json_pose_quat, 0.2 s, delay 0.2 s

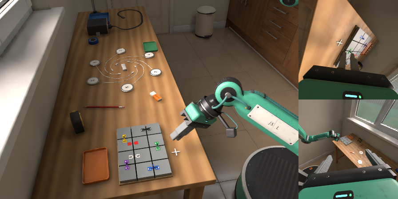R 575 -70 473, 2 91 -42, 95 12 30, 110. L 476 510 71, 47 48 -74, 25 73 63, 14. Camera 258 910 612, 47 -59 -65, -81 -59 -5
{"right": {"position": [0.575, -0.070, 0.473], "rotation": [0.306, -0.498, -0.682, -0.440], "gripper": 0.110}, "left": {"position": [0.476, 0.510, 0.071], "rotation": [0.192, 0.204, 0.910, 0.305], "gripper": 0.014}}

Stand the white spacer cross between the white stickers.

{"right": {"rotation": [0.306, -0.497, -0.682, -0.440]}, "left": {"position": [0.449, 0.493, 0.066], "rotation": [0.051, 0.562, 0.720, 0.404]}}
